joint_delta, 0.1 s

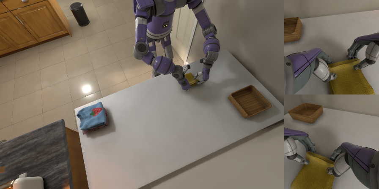R joints 94 31 -100 78 81 -42 59, 538 -44 840, -36 42 -83, 92 5 -38, 19, tips 15 30 124, 21 64 125, 4 63 125, -13 63 121. L joints 60 23 -44 83 46 -72 52, 533 41 841, -32 -45 -83, -93 -4 38, 18, tips 15 -30 124, 21 -64 125, 4 -63 125, -13 -64 122. Torso joints 468. Base. Camera 991 -527 1833, -46 10 -88, 38 92 -9

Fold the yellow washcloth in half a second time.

R500498503493505498493505t500498500i500503500m500503500r500504500 L505496501491502501496505t500502500i500497500m500497500r500497500 B500500500
